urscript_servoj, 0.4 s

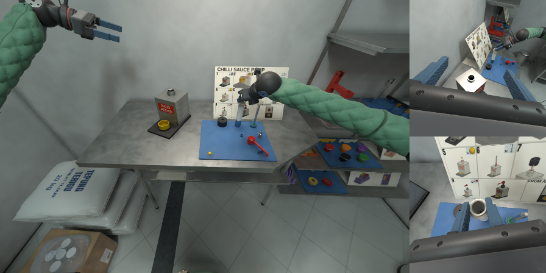R joints 74 51 -70 118 -132 69 52, 826 -163 177, 70 21 -68, 29 -96 0, 30. L joints 68 60 -36 96 124 -67 135, 812 361 454, 33 -89 -32, -94 -31 -13, 110. Torso joints 636. Base. Camera 146 5 542, 74 3 -68, 4 -100 0
servoj([1.2875, 0.8828, -1.2294, 2.0604, -2.3107, 1.2083, 0.9060]) # right
rq_move(185) # right
servoj([1.1855, 1.0508, -0.6259, 1.6723, 2.1666, -1.1669, 2.3625]) # left
rq_move(0) # left
set_torso([0.636])
set_base([0.000, 0.000, 0.0000])

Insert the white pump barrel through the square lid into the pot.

servoj([1.3526, 0.8791, -1.2123, 2.0586, -2.2409, 1.2502, 0.8902]) # right
rq_move(255) # right
set_base([0.000, 0.000, 0.0001])
